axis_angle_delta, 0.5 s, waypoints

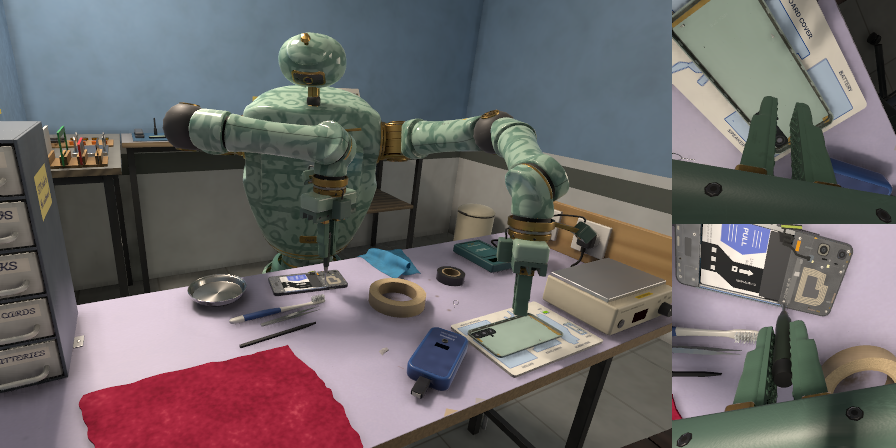R 528 25 90, 2 0 -100, -66 75 -1, 11. L 711 343 71, 13 2 -99, 91 -40 11, 12. Base. Camera 1282 -34 419, -94 9 -34, 8 100 5

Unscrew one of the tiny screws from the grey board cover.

right position: -0.1 -0.1 -0.3; rotation: -0.02 0.00 1.00 60.9; gripper: 0.0
left position: 0.0 0.0 0.0
base: 0.0 0.0 0.0
